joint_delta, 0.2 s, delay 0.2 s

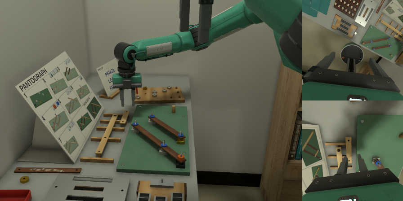R joints 36 53 -43 91 -120 90 -57, 575 -419 862, 0 -1 -100, -99 13 0, 31. L joints 91 26 -65 108 100 -114 85, 493 73 1237, 0 0 -100, 0 -100 0, 110. Torso joints 718. Base. Camera 723 698 1361, -20 -90 -40, -98 21 0

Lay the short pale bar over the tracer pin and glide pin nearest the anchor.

R502482507454488490563500 B500500500
